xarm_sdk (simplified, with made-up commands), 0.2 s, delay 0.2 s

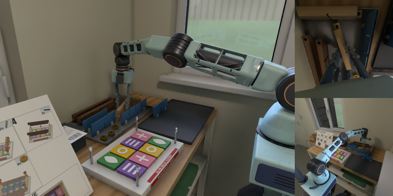R 714 -132 833, 0 1 -100, -95 -31 -1, 32. Base. Camera 128 668 1237, 45 -82 -35, -87 -49 2
arm.set_servo_cartesian([714.2, -132.1, 833.5, -179.7, 0.4, -72.2])
arm.set_gripper_position(195)
base.move(0.0, 0.0, 0.0)

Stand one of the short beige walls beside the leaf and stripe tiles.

arm.set_servo_cartesian([714.2, -132.7, 830.6, -179.6, 0.4, -72.2])
arm.set_gripper_position(66)
base.move(0.0, 0.1, 0.0)
